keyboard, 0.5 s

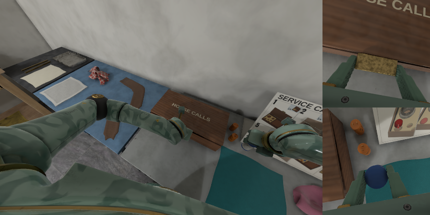R 390 465 175, 21 92 33, 86 -1 -50, 36. L 103 516 267, 28 84 46, 86 -1 -51, 70. Base. Head 14 52. Camera 610, 0 78 62, 100 0 0

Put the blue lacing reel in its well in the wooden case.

R> x10 L> d3 r43 w7 i2 l1 x4
